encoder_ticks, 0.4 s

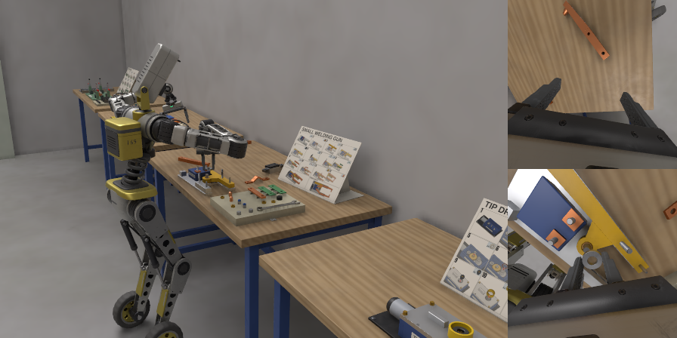R joints 73 45 -77 134 -99 99 35, 301 -136 945, 1 0 -100, 79 -61 1, 35. L joints 101 78 -87 100 -80 90 -105, 434 384 1060, 19 -17 -97, -76 60 -26, 110. Torso joints 421. Base. Camera -953 -2074 1664, 59 75 -30, 78 -62 0
2875,2562,1174,3577,924,3173,2444,35,3199,2936,1063,3188,1136,3069,853,110,421,0,0,2048

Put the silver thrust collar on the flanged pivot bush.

2855,2534,1154,3568,891,3162,2460,0,3199,2936,1063,3188,1137,3068,852,110,421,0,0,2048
